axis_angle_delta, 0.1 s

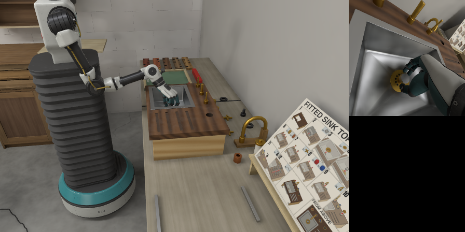R 493 -318 90, -1 0 -100, 76 -65 -1, 32, tips 15 23 124, 24 70 126, 6 70 126, -10 41 65, -21 40 59. Base. Camera 136 -1468 786, 26 80 -54, 95 -31 1

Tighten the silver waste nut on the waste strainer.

position: 0.0 0.1 0.0; rotation: 0.29 0.15 -0.94 0.3; gripper: 3.2; thumb: 0.0 0.0 0.0; index: 0.0 0.0 0.0; middle: 0.0 0.1 0.0; ring: 0.0 -0.1 0.1; little: 0.0 -0.1 0.1
base: 0.0 0.0 0.0
